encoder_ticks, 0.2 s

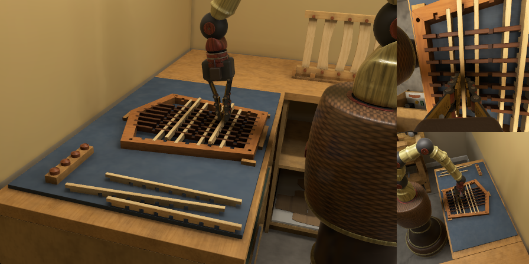R joints 5 17 40 98 -3 35 -96, 474 -45 68, -17 -1 -98, 98 6 -17, 9. Torso joints 249. Base. Camera 181 1062 537, 29 -86 -42, -94 -34 4
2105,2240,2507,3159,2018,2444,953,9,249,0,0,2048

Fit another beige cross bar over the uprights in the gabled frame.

2109,2242,2510,3157,2015,2439,952,0,249,0,0,2048
